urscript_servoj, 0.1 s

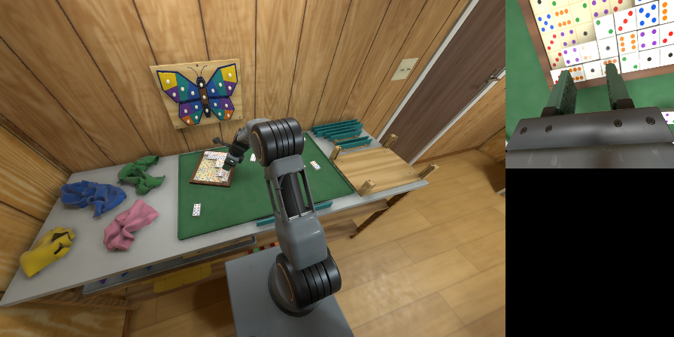R joints -3 39 92 38 41 -89, 598 103 83, 20 41 -89, 90 -44 0, 42. Torso joints 484. Base. Camera 15 145 689, 64 -19 -75, -28 -96 0
servoj([-0.0494, 0.6863, 1.6126, 0.6619, 0.7149, -1.5466])
rq_move(142)
set_torso([0.484])
set_base([0.000, 0.000, 0.0000])

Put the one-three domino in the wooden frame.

servoj([0.0473, 0.6540, 1.6597, 0.6120, 0.7106, -1.5251])
rq_move(145)
set_base([0.000, 0.000, -0.0002])
